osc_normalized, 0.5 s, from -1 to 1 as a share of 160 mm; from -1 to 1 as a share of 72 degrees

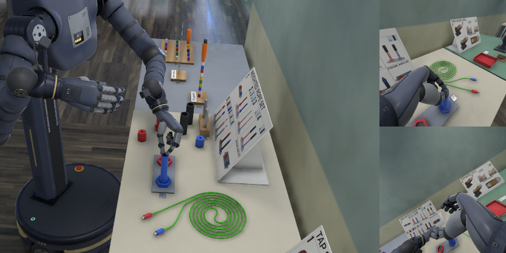R 453 -377 453, 25 89 -39, 97 -25 5, 49, tips 15 15 124, 21 79 126, 4 79 125, -12 80 122, -27 82 110. L 555 -206 151, 3 -58 -82, -100 1 -5, 0, tips 18 -40 123, 16 -57 125, 6 -44 73, -10 -40 65, -22 -39 58. Base. Camera 929 -1210 1024, -23 78 -58, 93 34 9

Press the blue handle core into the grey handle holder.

[0.001, -0.002, -0.001, 0.000, 0.000, 0.000, -0.04, 0.000, 0.000, 0.000, 0.000, 0.000, 0.000, 0.000, 0.000, 0.000, 0.000, 0.000, 0.000, 0.000, 0.000, 0.000, -0.073, 0.175, 0.234, 0.006, 0.001, -0.022, 0.51, 0.000, 0.149, 0.013, -0.009, -0.149, 0.016, 0.000, 0.000, 0.014, 0.000, 0.001, 0.013, 0.002, 0.000, 0.009, -0.002, 0.000, -0.001]
